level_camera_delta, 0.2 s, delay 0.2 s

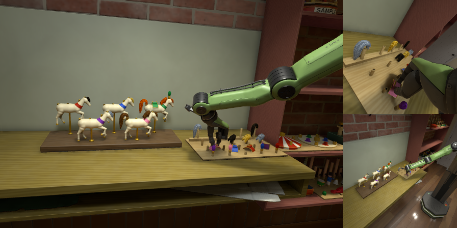R 214 364 972, 7 100 4, 81 -8 58, 3, tips 15 33 125, 16 59 126, 7 44 70, -10 40 62. Base. Camera 412, 2 25 97, 100 -7 0

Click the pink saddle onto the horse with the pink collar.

R483432511500484498497t502514495i502487495m500500495r500501495 B500500500
